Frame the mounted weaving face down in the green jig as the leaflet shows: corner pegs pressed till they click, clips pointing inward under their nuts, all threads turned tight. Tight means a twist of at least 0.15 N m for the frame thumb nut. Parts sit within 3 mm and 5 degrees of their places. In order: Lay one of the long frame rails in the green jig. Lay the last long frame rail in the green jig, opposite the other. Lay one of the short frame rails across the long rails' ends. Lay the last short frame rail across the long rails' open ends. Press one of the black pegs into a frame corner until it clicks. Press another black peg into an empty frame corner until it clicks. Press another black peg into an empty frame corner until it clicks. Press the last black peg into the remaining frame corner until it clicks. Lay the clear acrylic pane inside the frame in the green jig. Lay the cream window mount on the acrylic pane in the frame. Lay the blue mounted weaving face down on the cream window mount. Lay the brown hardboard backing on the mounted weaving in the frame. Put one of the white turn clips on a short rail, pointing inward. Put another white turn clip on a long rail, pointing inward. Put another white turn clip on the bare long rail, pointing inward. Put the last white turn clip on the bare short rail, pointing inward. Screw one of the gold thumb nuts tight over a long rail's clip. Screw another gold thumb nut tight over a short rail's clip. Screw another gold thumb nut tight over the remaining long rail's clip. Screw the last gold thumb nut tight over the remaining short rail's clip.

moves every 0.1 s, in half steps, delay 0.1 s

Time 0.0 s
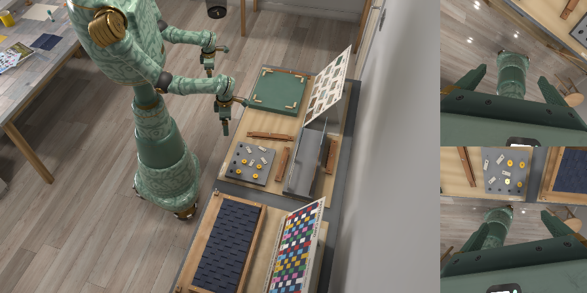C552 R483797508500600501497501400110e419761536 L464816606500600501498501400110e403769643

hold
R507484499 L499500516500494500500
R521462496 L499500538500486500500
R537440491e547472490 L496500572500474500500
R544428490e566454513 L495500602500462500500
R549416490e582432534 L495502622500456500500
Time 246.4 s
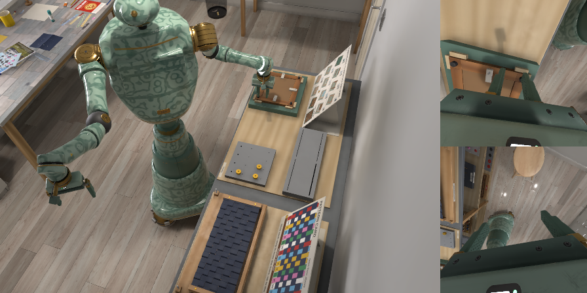C552 R349785413501600500403501476110e364757478 L530854598501600501401501517036e466801630

L487502374499424501500e522552424
L486502376499424501500e517550412
L486500378500424500500e511548401
L486500376500422500500e504546388
L486502376500422500500e495540377
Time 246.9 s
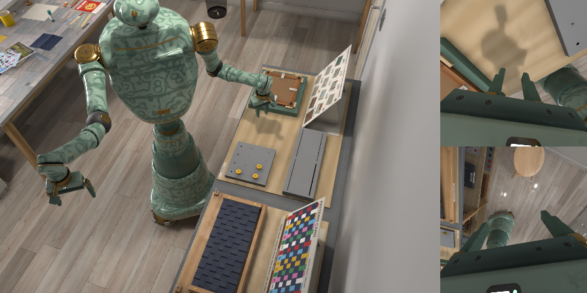C552 R349785413501600500403501476110e364757478 L527855566501600501413501450036e469814605

L486502376500424500500
L486500376500424500503
L486500376500422500500
L484500377500424500500
L484500377499424499500
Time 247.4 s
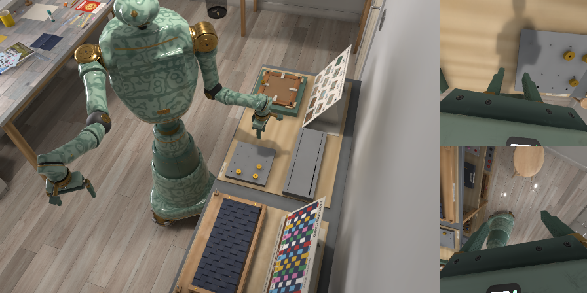C552 R349785413501600500403501476110e364757478 L523856533500600501467501406039e466817571

L486502381499426499500
L487510385499430499500e501478419
L488522398499438499500e510480439
L494534438499460499500e513490473
L497536477499482499500e513500501
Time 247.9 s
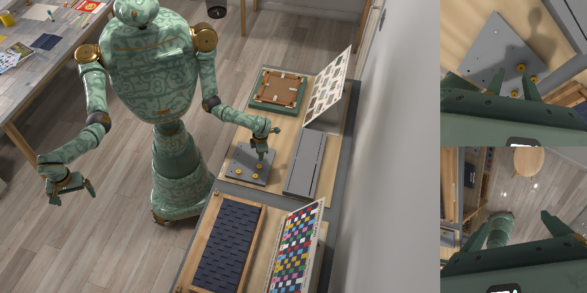C552 R349785413501600500403501476110e364757478 L519859503500600501527501404039e466812551

L499526499
hold
L500502503
hold
hold
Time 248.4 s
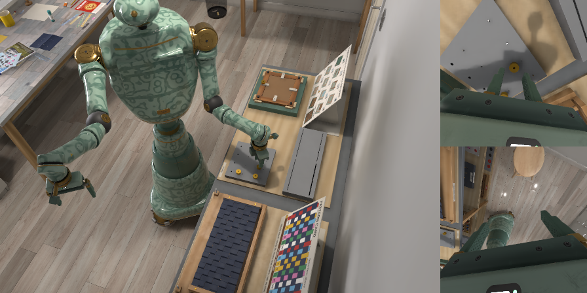C552 R349785413501600500403501476110e364757478 L519863502500600500531500405039e467813553

hold
hold
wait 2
L500508500
L501520501
L501534501
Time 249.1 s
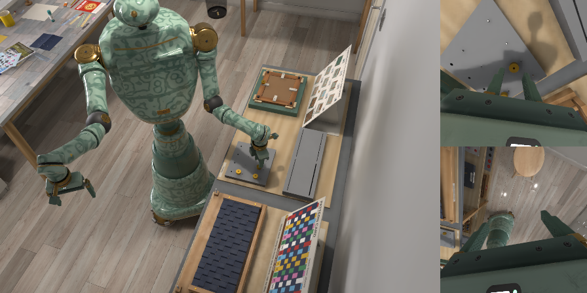C552 R349785413501600500403501476110e364757478 L519865502500600500531500405039e468813554

L501544501
L500538500500500497500
L499526501
L499512501
L499504501
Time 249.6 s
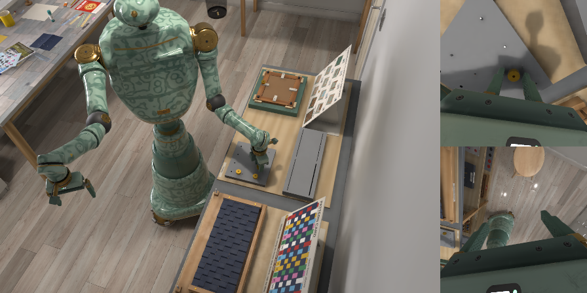C552 R349785413501600500403501476110e364757478 L519874503502600501531500405039e470814556

L500500500499500501500
L500500500499500501476
hold
hold
hold
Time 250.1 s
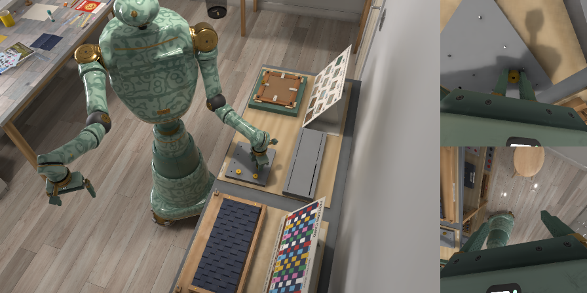C552 R349785413501600500403501476110e364757478 L520874502501600500531500405023e470814556

hold
L499498501500500500490
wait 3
L500482500
L501466504500496500500
L509452531500482500500
L517450562500464500500
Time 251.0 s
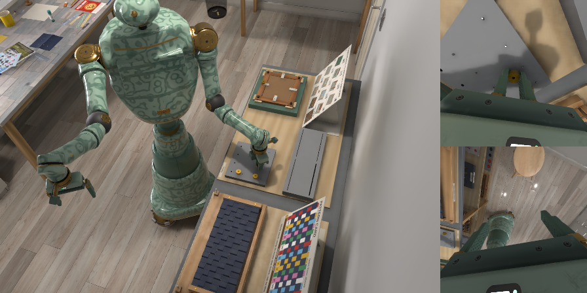C552 R349785413501600500403501476110e364757478 L520869503501600500534499406023e467814555

L524460592501446501500e466506514
L529476610501436501500e475508523
L533486620501432501500e486510537
L533486623501430501500e497512545
L533486623503428500500e501508538
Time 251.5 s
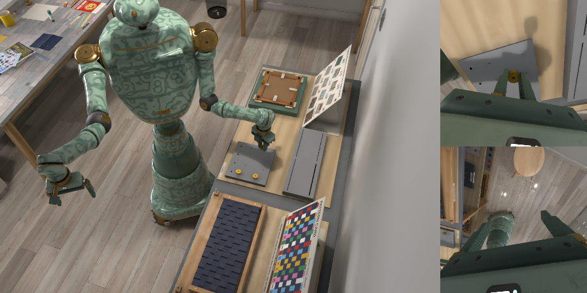C552 R349785413501600500403501476110e364757478 L527861529501600499576499435023e462816563

L531486619501430501500e503506525
L531486619501430501500e507502513
L533484620501430501500e513502504
L533484620501430499500
L533486617503430500500
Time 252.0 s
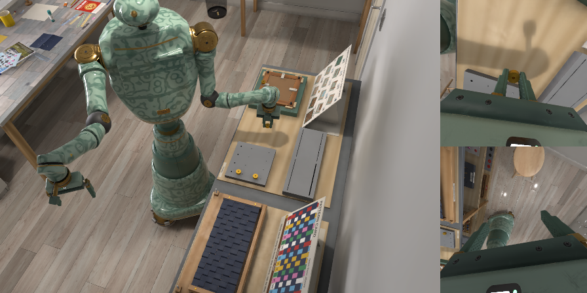C552 R349785413501600500403501476110e364757478 L535857561500600500600500494023e464817566

L533484617501432501500e545492480
L533484617501432501500e561488470
L533484617503430500500e573482472
L533488617503430500500e588478477
L529498607503438500500
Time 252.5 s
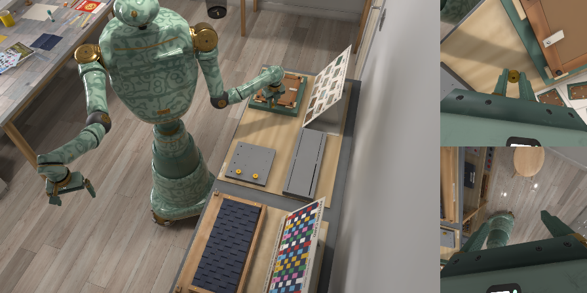C552 R349785413501600500403501476110e364757478 L543853592500600500584500555023e482813560

L524512595501446501500e562486522
L514524559501466499500e534492520
L507530524501484499500e507500513
L501520504
L501506499
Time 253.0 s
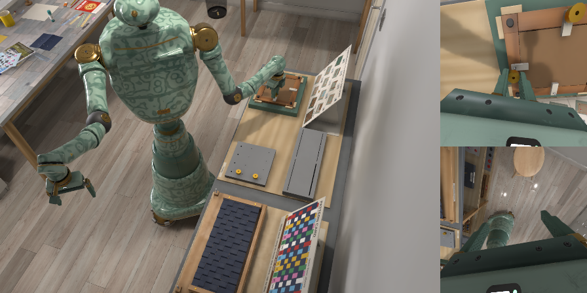C552 R349785413501600500403501476110e364757478 L547858608500600500561500579023e489811565

hold
hold
hold
hold
hold
hold
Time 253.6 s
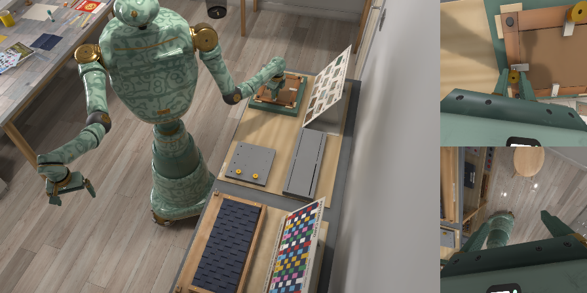C552 R349785413501600500403501476110e364757478 L548858608500600500561500579023e489812565

hold
L499502501
L499506504
L497508506501500499500
L497508503
L500508500
L500508500
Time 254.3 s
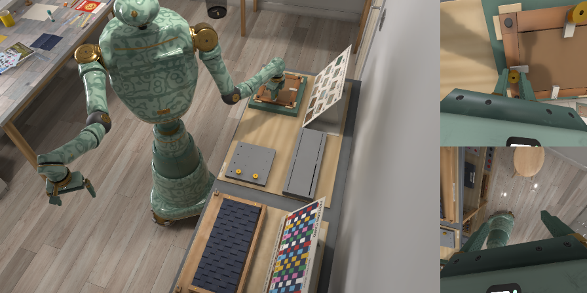C552 R349785413501600500403501476110e364757478 L547861608501600501561499579023e488812566

L500506500
L500508500
L500508500
L500508500
L500506500
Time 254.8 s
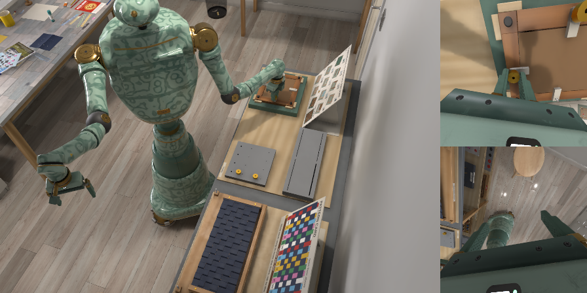C552 R349785413501600500403501476110e364757478 L547863608501600501561499579023e487813567

hold
hold
L500502500500548500500
L499502501500594500500e470516550
L499502501500614500500
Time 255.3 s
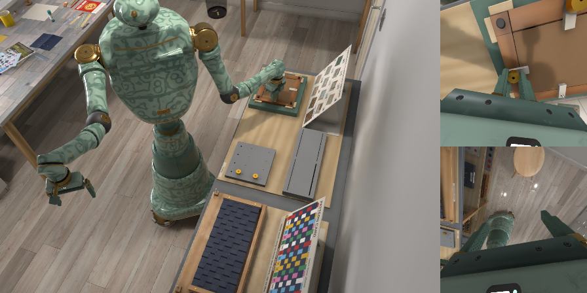C552 R349785413501600500403501476110e364757478 L548863608501600501583499556023e485814571

L499502501500618500500e466514568
L499502501500618500500
L499502501500618500500
L499502501500618500500e476500575
L497502503501616501500
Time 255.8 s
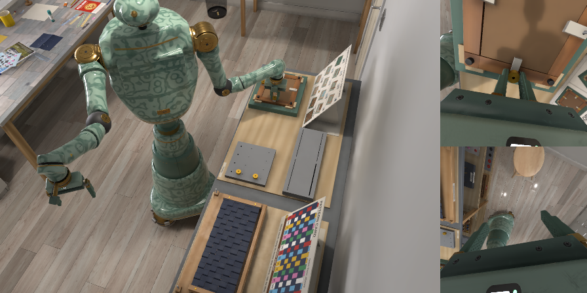C552 R349785413501600500403501476110e364757478 L548863608501600501589499453023e477816589

L497502503501618501500
L497502503500618503500
L497502503500618503500
L497502503501618501500
L497502503501618501500
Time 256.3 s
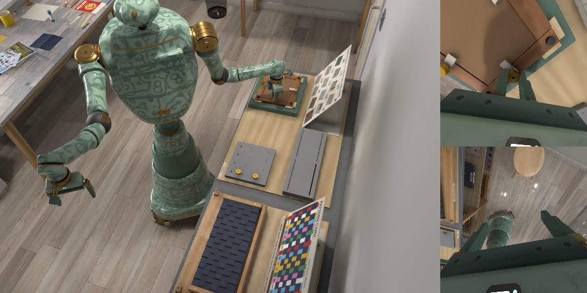C552 R349785413501600500403501476110e364757478 L548863608501600500503500400023e475813607

L499502504501620501500
L499502504501616501500
L497502506501618501500e504474547
L499502504501616501500
L499502504501616501500
